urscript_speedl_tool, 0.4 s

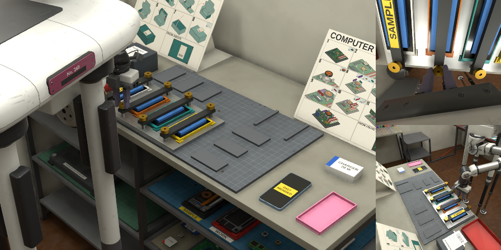R -222 1008 1698, 0 100 0, 89 0 -46, 23. Base. Camera 1929, -1 54 84, 100 2 0

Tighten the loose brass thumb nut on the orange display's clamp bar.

speedl(in_tool([0.000, 0.000, 0.000, 0.00, 0.00, 2.11]), a=5)
rq_move(225)
set_base([0.000, 0.000, 0.000])
